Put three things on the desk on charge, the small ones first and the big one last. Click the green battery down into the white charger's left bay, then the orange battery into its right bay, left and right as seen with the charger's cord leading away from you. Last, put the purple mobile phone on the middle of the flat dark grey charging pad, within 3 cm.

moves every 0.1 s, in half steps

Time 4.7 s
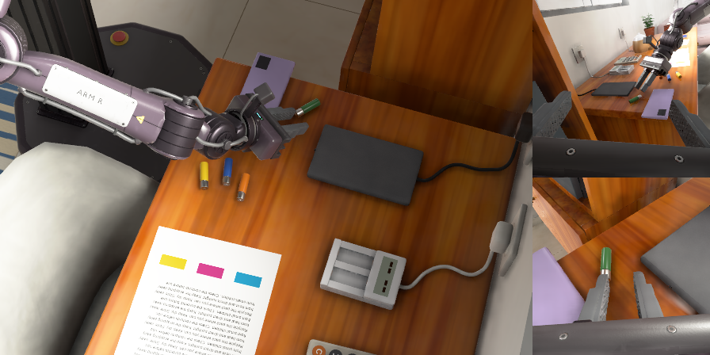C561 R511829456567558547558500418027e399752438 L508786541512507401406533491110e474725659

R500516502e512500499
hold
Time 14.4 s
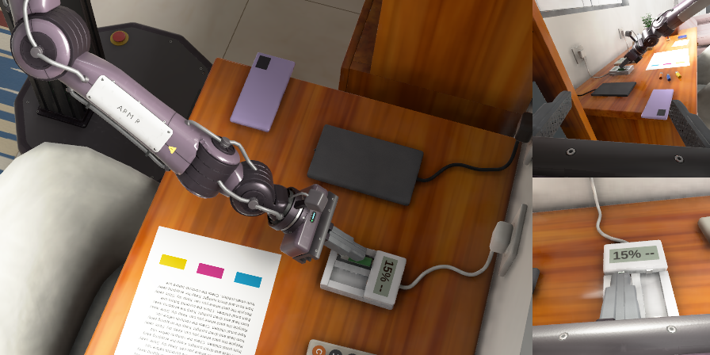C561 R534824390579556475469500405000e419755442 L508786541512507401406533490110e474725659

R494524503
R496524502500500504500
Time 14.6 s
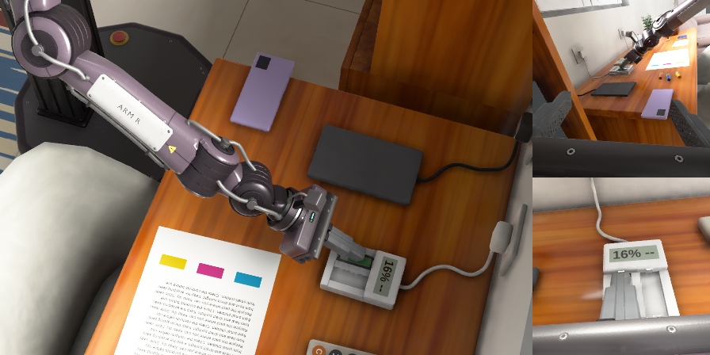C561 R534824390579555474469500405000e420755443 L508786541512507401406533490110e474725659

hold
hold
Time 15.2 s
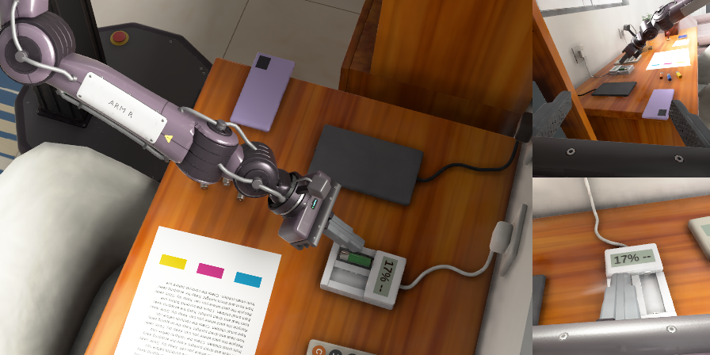C561 R533817392573561468460500408000e413755441 L508786540512507401406533491110e474725659

R484464522508534515500
R486478522505536514500e506516521
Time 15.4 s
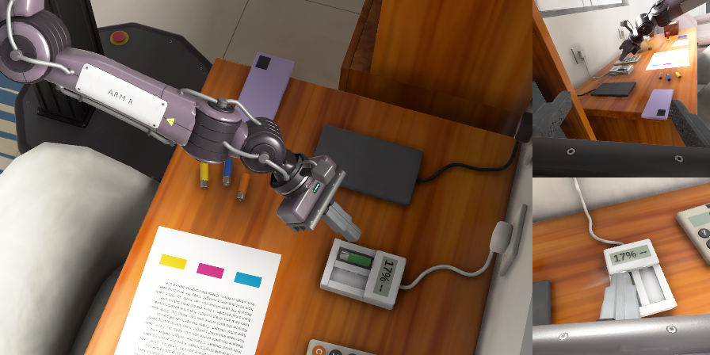C561 R531813394564566461448500414000e412756442 L508786541512507401406533491110e474725659

R482492522505536512500
R478498524505536512500
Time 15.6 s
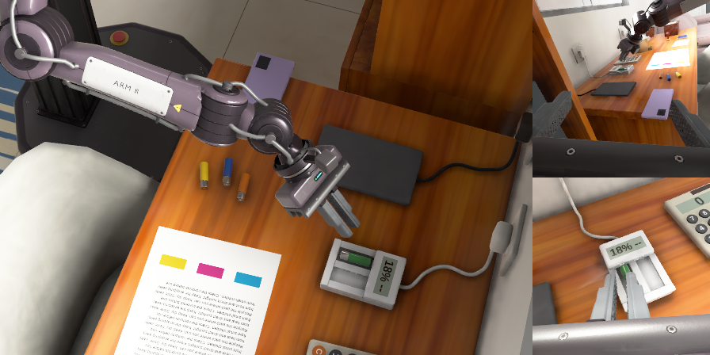C561 R529813396556569454437499422017e412758445 L508786541512507401406533491110e474725659

R472500525503536510500
R469502527501538506500
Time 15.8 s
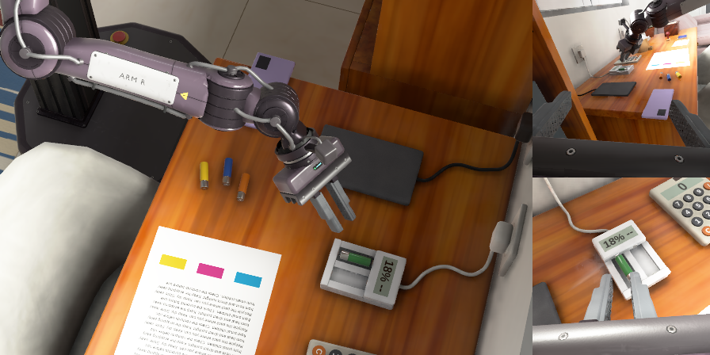C561 R526813399546571448427497432019e413759447 L508786541512507401406533491110e474725659

R463504530500538504500
R461504532498538504500
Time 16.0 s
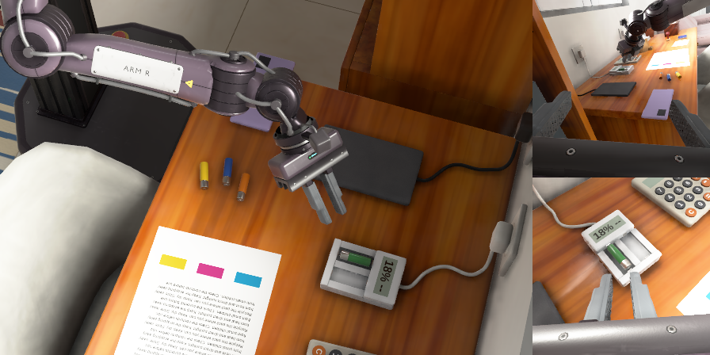C561 R523813402540572443420497440019e413760448 L508786541512507401406533491110e474725659

R457506533498538502500
R455504535496538500500
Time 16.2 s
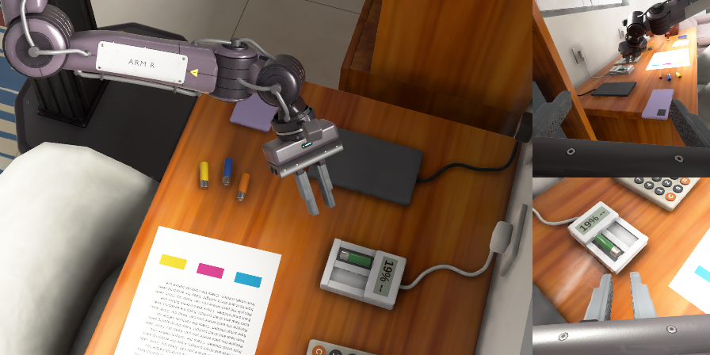C561 R517814406528572436410496456019e413760447 L508786541512507401406533491110e474725659

R451504535494538501500
R449502535494536499500
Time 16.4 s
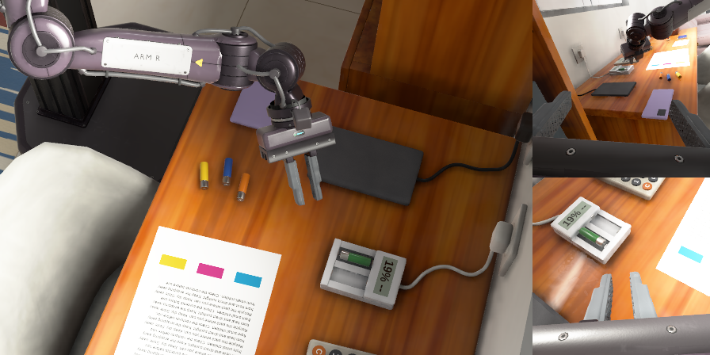C561 R512815410519570431405495469019e415758445 L508786541512507401406533491110e474725659

R446504538492536497500
R442506540492538497500
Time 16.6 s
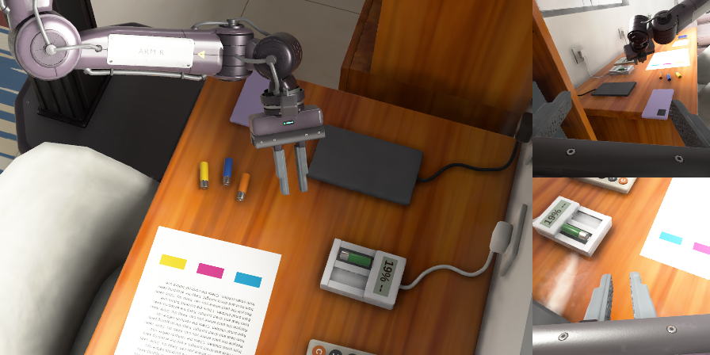C561 R506815415510568427402495482019e416756443 L508786541512507401406533491110e474725659

R438508541490538497500
R436510541489536495500
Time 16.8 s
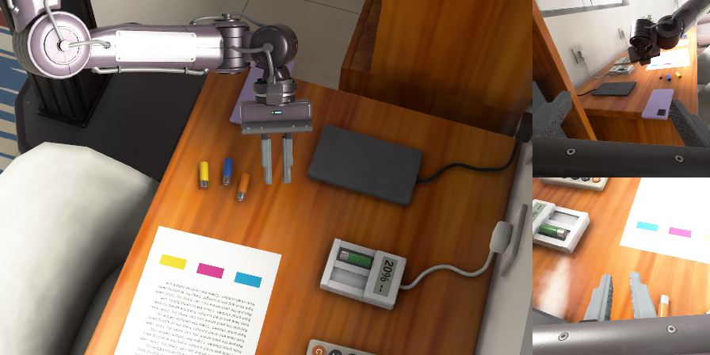C561 R499817420501565424400497496019e420753440 L508786541512507401406533491110e474725659

R434512541487536495500
R436514539488534497500
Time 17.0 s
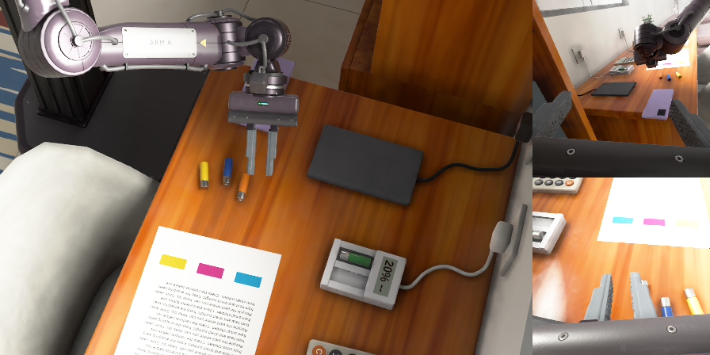C561 R492818424491561422400499510019e424750439 L508786541512507401406533491110e474725659

R452526523490526497500e528504515
R470538505494516499500e515520527
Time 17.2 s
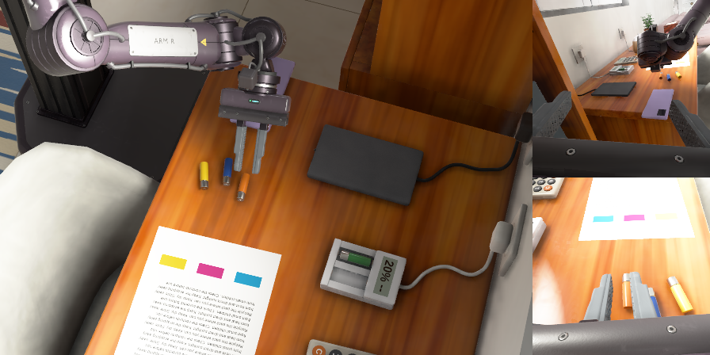C561 R488822426485559420402500518019e426750439 L508786541512507401406533491110e474725659

R486528499
hold
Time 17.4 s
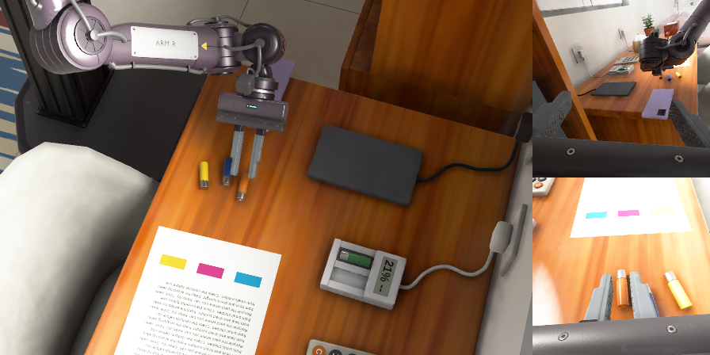C561 R487824426484558420402500520019e427752442 L508786541512507401406533491110e474725659

hold
R498498500
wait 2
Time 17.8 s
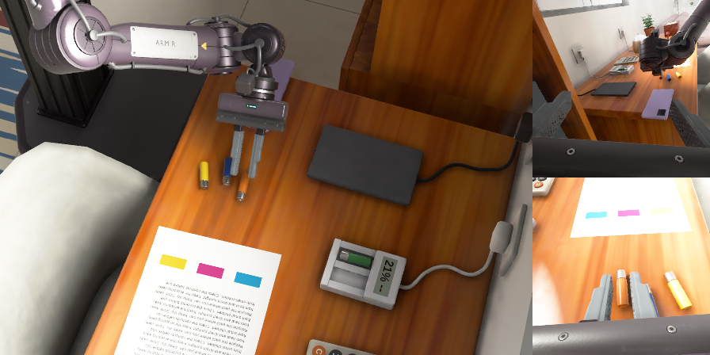C561 R487824426484559420402500520019e427752442 L508786541512507401406533491110e474725659

R498500498
hold
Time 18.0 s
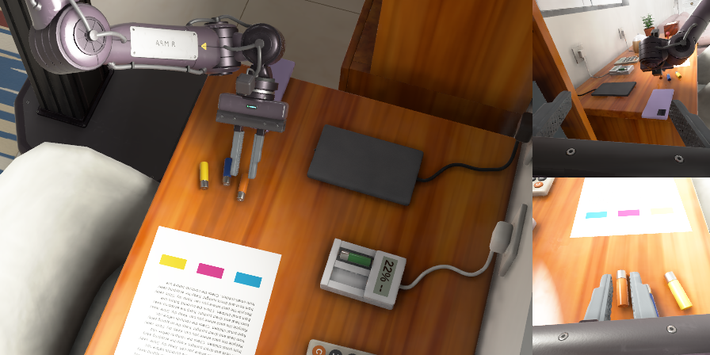C561 R486824426484558420402500520019e427752442 L508786541512507401406533491110e474725659

hold
hold
R497514488
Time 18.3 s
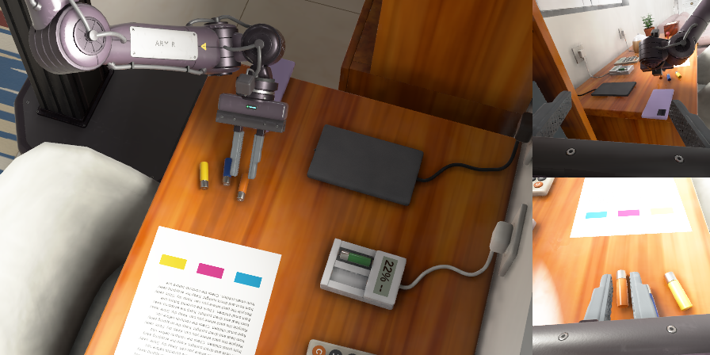C561 R486824426484559420402500520019e427752442 L508786541512507401406533491110e474725659

R496528480500502500500
R494532485
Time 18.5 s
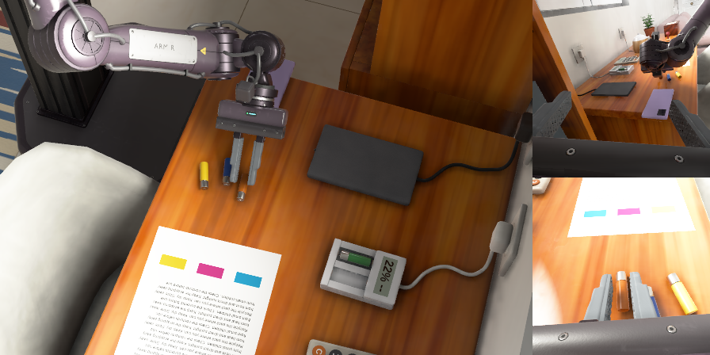C561 R486827424484558420402500520019e426754444 L508786541512507401406533491110e474725659

R497526494
R498514498
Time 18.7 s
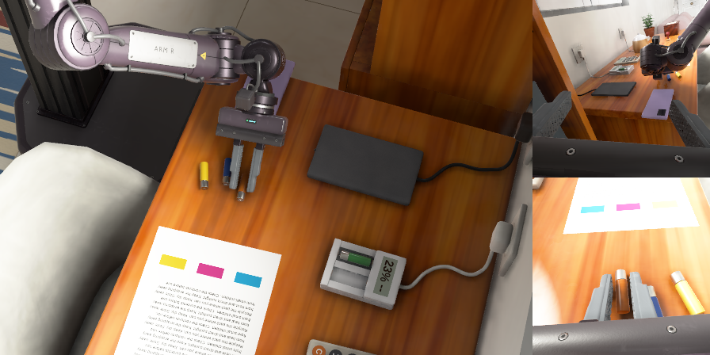C561 R486831423483558421402500521019e425756446 L508786541512507401406533491110e474725659

hold
hold
R498498500500500498481
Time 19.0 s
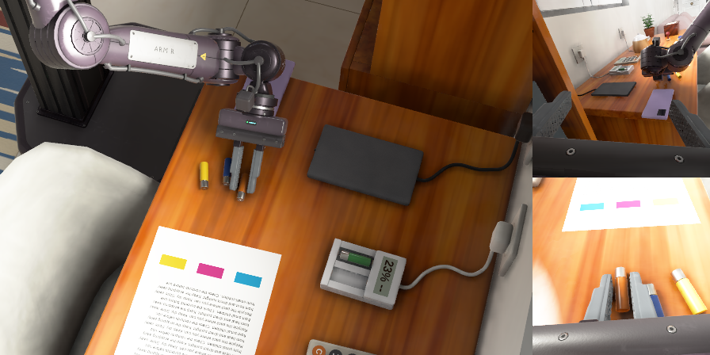C561 R486831423483558421402500521019e425756447 L508786541512507401406533491110e474725659

hold
hold
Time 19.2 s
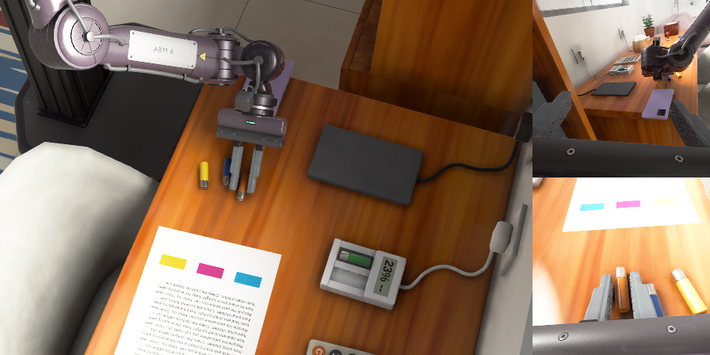C561 R486831423484558421402501521019e425756446 L508786541512507401406533491110e474725659

hold
hold
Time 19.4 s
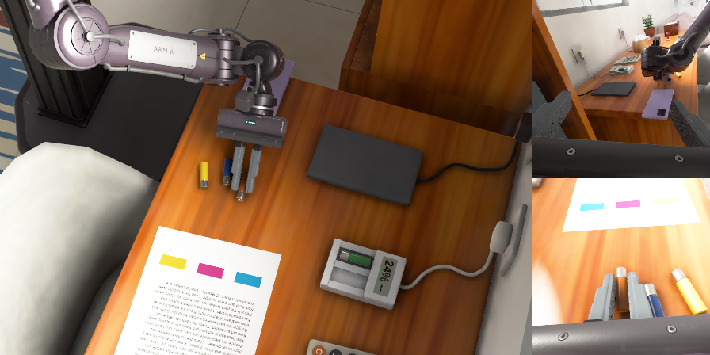C561 R486831423484558421402501521013e425756446 L508786541512507401406533491110e474725659

hold
hold
hold
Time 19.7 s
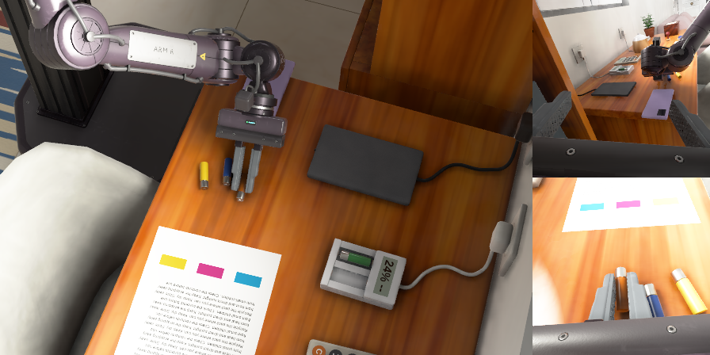C561 R486831423484559421402501521013e425756446 L508786541512507401406533491110e474725659

R500468498500498500500
R504440496500496500500
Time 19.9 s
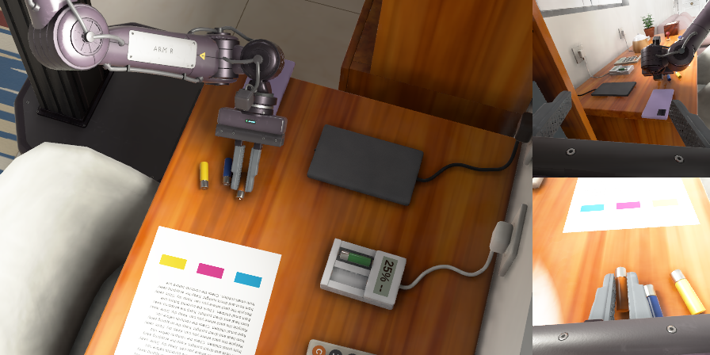C561 R486829423484558420402501520013e425755444 L508786541512507401406533491110e474725659

R514440482500484500500
R525456469500472500500
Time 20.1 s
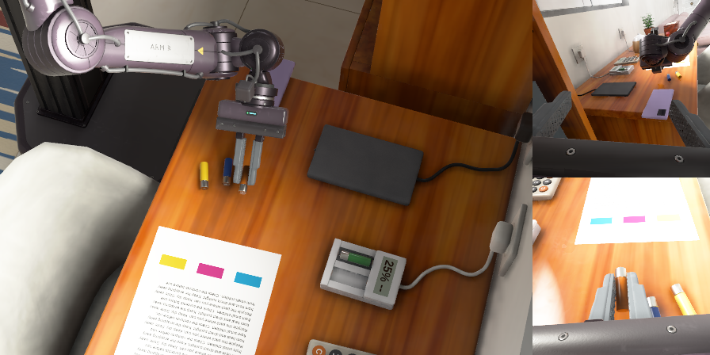C561 R488822421488559420401501515013e424750439 L508786541512507401406533491110e474725659

R530474463500466500500
R532486462500464500500
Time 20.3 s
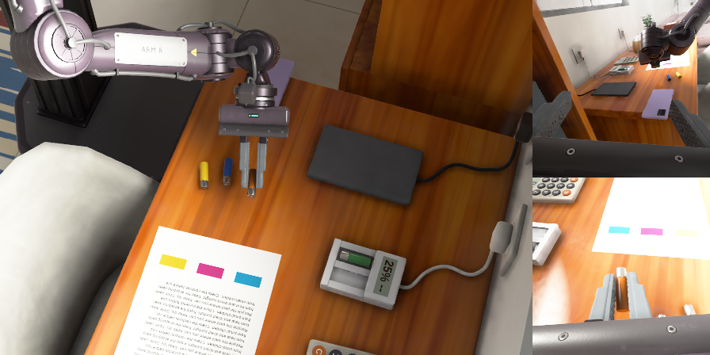C561 R491819417499559419400500502013e420749437 L508786541512507401406533491110e474725659

R532490462500462500500e456512501
R532492464500464500500e452512503
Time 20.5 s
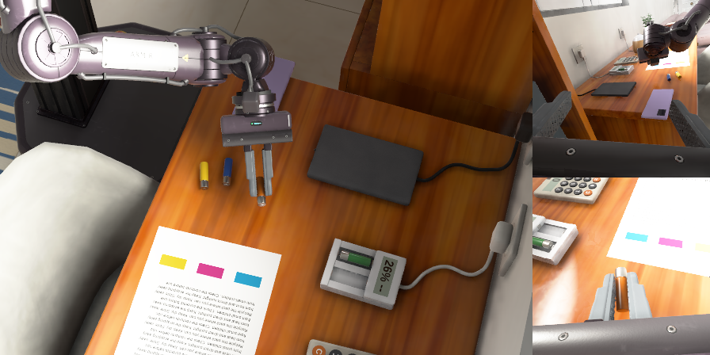C561 R495818413510559420401500488013e415750436 L508786541512507401406533491110e474725659

R532492464498464500500e452508501
R532492464500464498500
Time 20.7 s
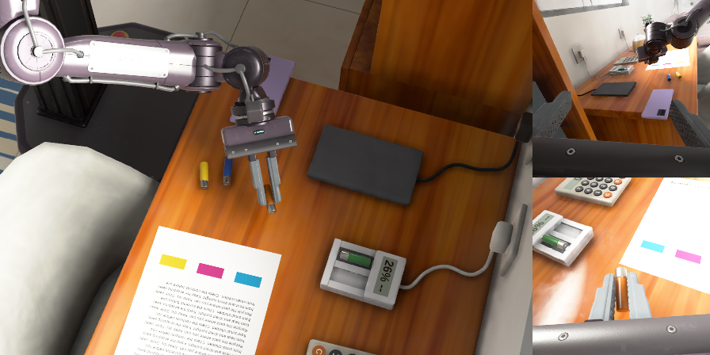C561 R499817409520559422403500475013e410751436 L508786541512507401406533491110e474725659

R533494466500464498500
R533496466500464500500
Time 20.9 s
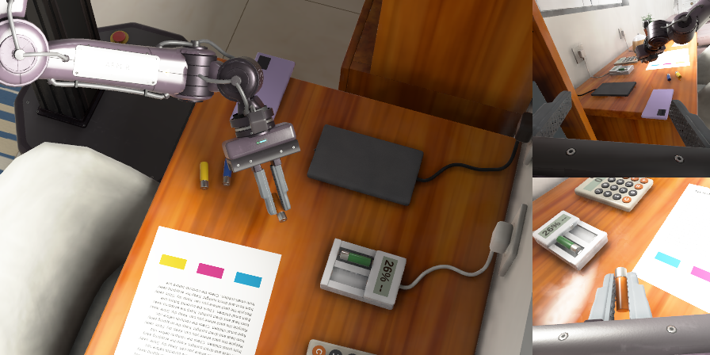C561 R503817405531559425408500462013e405751436 L508786541512507401406533491110e474725659

R533496466500462500500
R531498469500462498500
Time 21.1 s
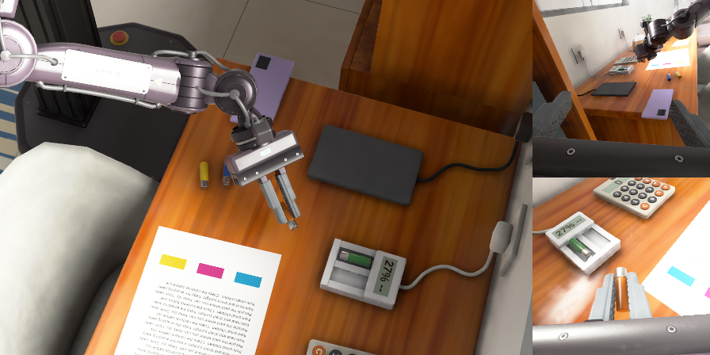C561 R507817401541558430414500449013e402749435 L508786541512507401406533491110e474725659

R531498469500464498500
R531500469500464500500
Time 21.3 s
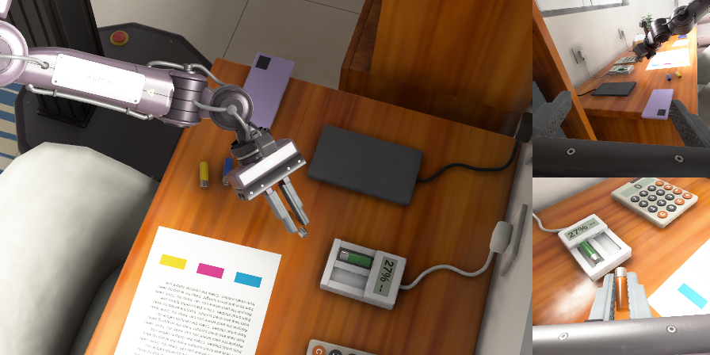C561 R510817398551558436422500438013e400747433 L508786541512507401406533491110e474725659

R531500469502464500500
R529502469502464500500
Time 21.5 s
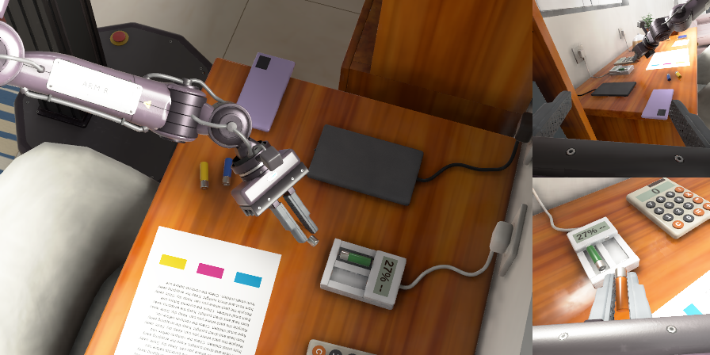C561 R514817394559558444431500428013e400745431 L508786541512507401406533491110e474725659

R529502471500464500500
R529504471500464500500
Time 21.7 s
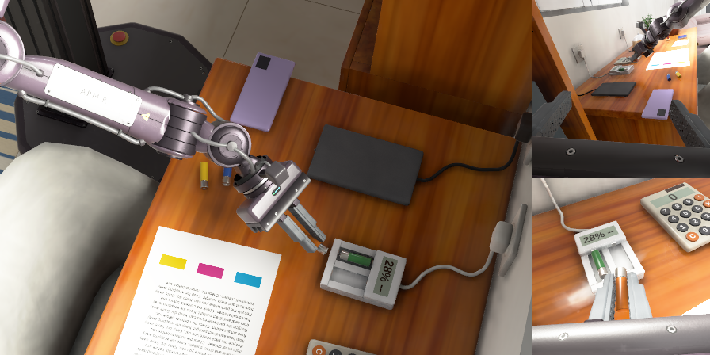C561 R517818391566559453442500419013e402743430 L508786541512507401406533491110e474725659

R529504471500464500500
R527504473500466500500
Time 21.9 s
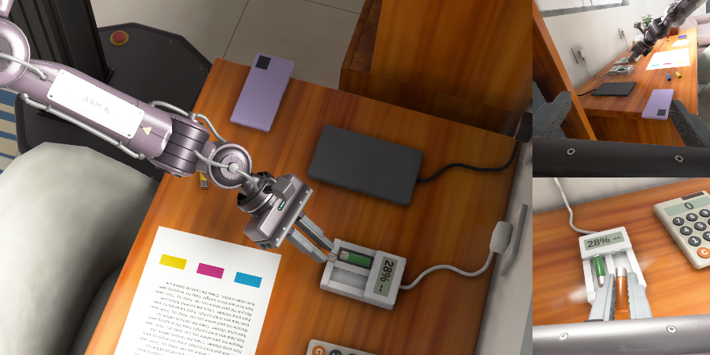C561 R521818387572559462453500412013e405742429 L508786541512507401406533491110e474725659

R524502479500472500500
R516498484500478500500
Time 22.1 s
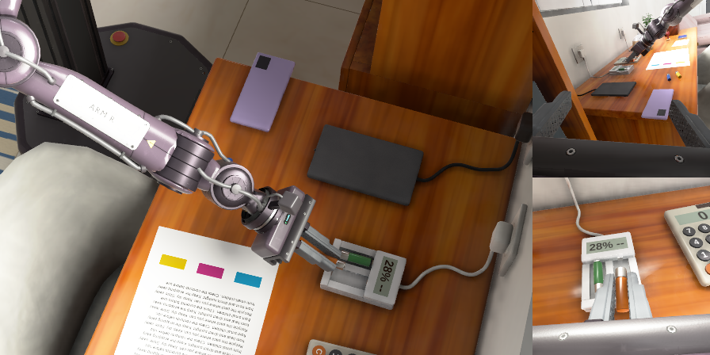C561 R524819384575559470463500407013e408742429 L508786540512507401406533491110e474725659

R507498493500488500500
hold
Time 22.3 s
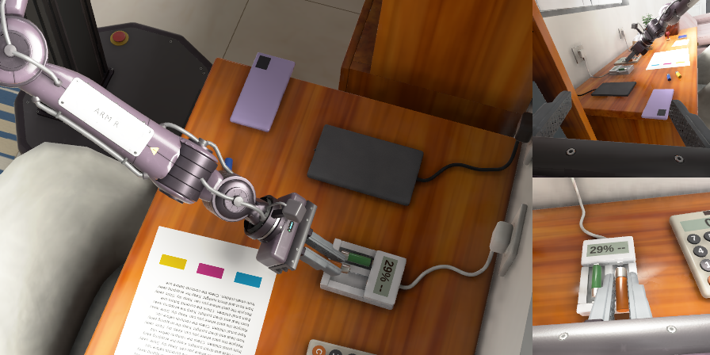C561 R525819383577559475469500405013e411741429 L508786540512507401406533491110e474725659

hold
hold
hold
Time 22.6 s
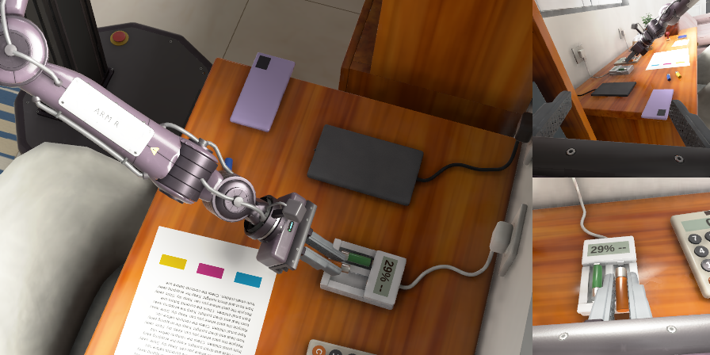C561 R525819383577559475468500405013e411741429 L508786541512507401406533491110e474725659

R515508494
R531520491
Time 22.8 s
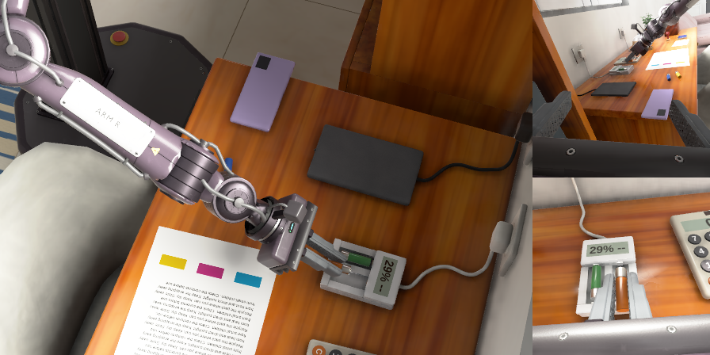C561 R526820382577559475468500405013e413742429 L508786541512507401406533491110e474725659

R531524493
R520522496498502500500
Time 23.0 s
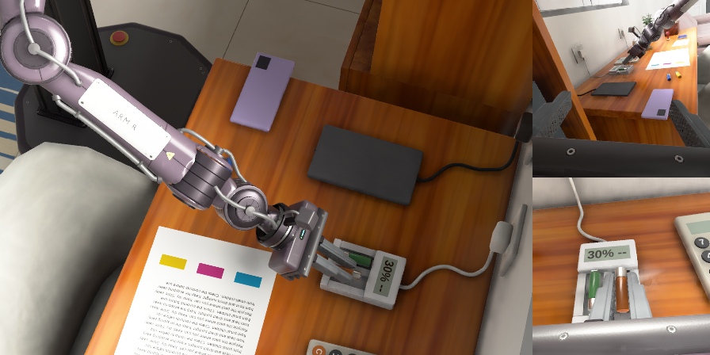C561 R530823381577559475469500405013e419744432 L508786541512507401406533491110e474725659

R506516499
R498512502500500500510
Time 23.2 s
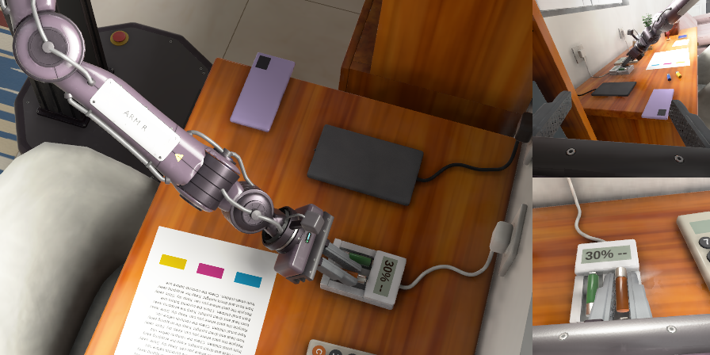C561 R531825381577559474468500405013e422745433 L508786540512507401406533491110e474725659

R496506502500500500509
R498500502
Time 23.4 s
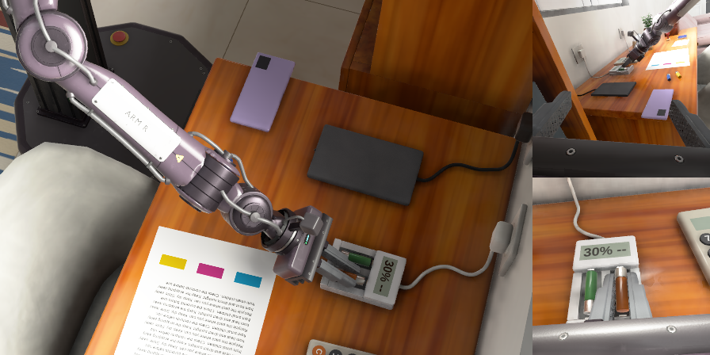C561 R531826381577559474468500405013e423745434 L508786541512507401406533491110e474725659

hold
hold
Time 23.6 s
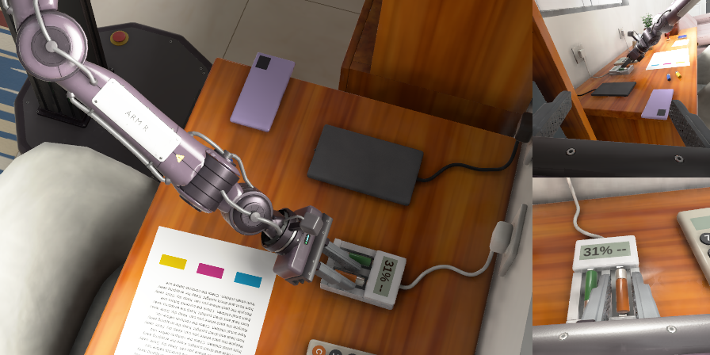C561 R531826381577559474468500405023e423745434 L508786541512507401406533491110e474725659

hold
R498494500
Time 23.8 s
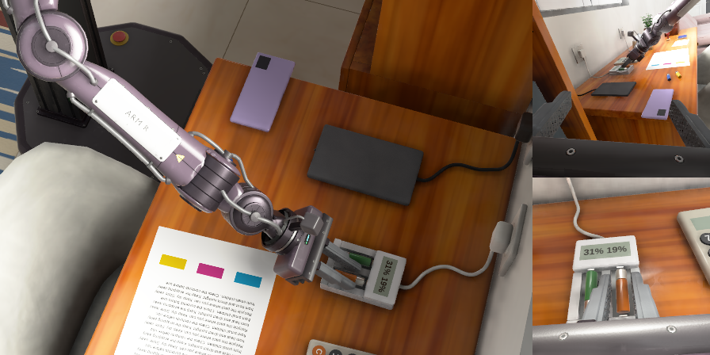C561 R531826381577559474468500405022e423745434 L508786541512507401406533491110e474725659

R498480500
R498468502
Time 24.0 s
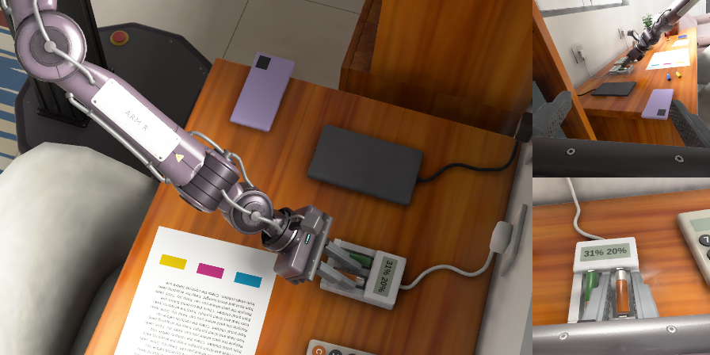C561 R531825381577559474468500405022e422745433 L508786541512507401406533491110e474725659

R496478502
R496492502
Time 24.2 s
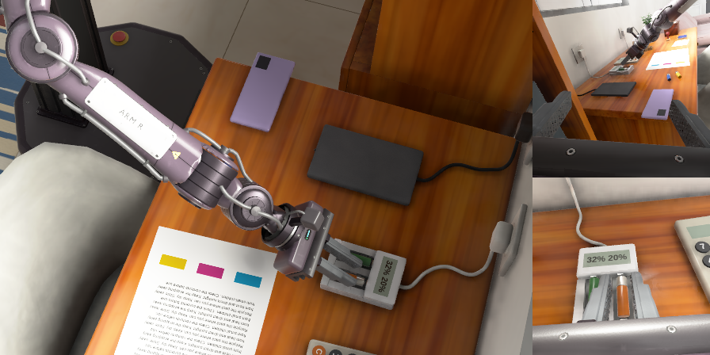C561 R531822381577559474468500405022e420744432 L508786541512507401406533491110e474725659

hold
R500498502500500500478
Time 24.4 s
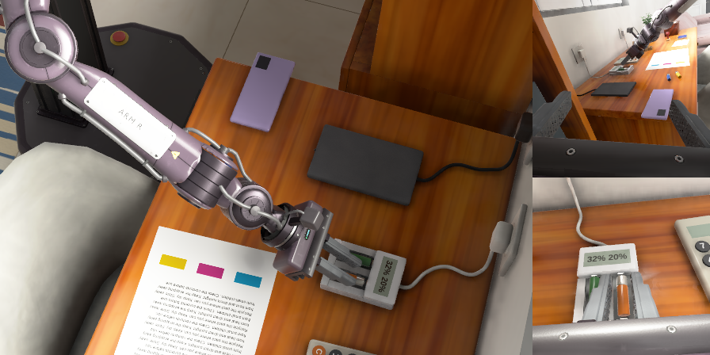C561 R531822381577559474468500405022e420744432 L508786541512507401406533491110e474725659

hold
hold
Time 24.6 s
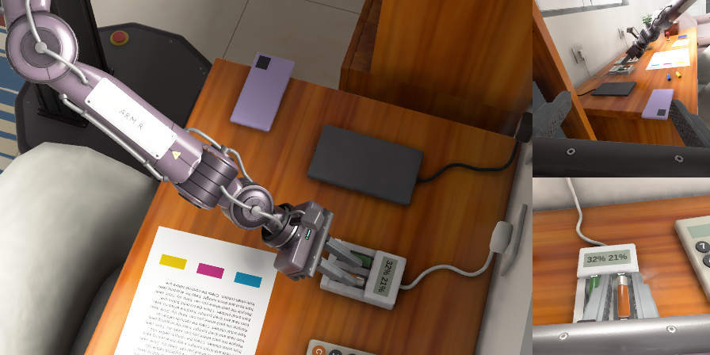C561 R531822381577559474468500405021e420744432 L508786541512507401406533491110e474725659

hold
hold
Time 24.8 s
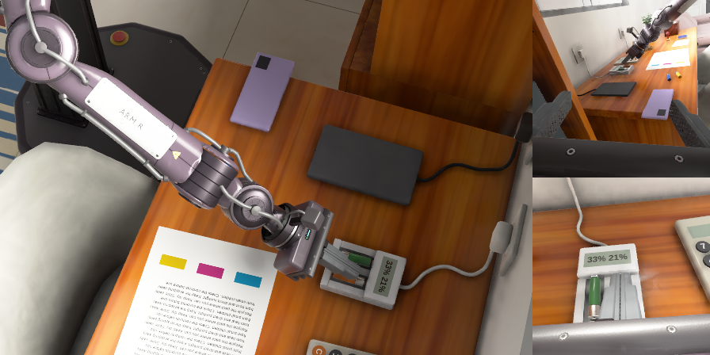C561 R531822381577559474468500405000e420744432 L508786541512507401406533491110e474725659

hold
hold
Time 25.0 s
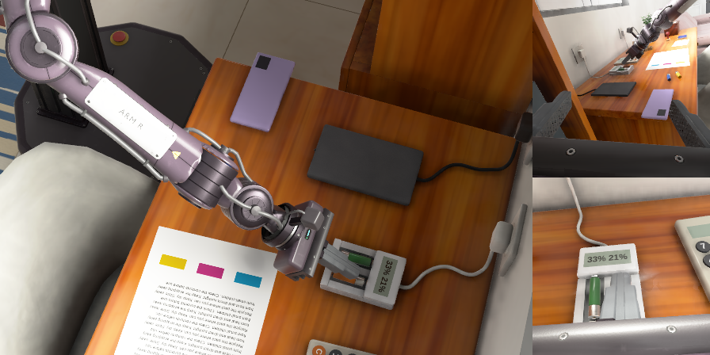C561 R531822381577559474468500405000e420744432 L508786541512507401406533491110e474725659

R498504500
R498510500
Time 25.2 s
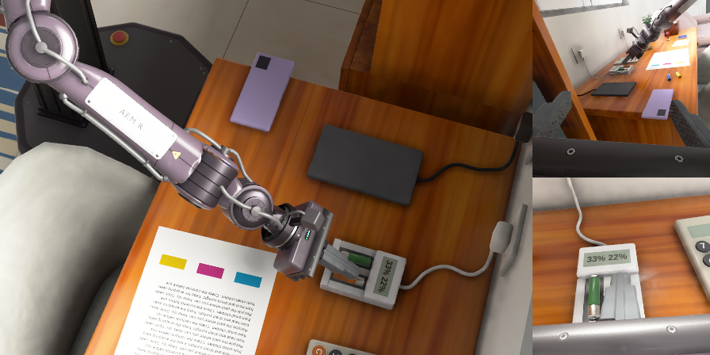C561 R531823381576559474468500405000e420744432 L508786541512507401406533491110e474725659

R498514502
R498514502
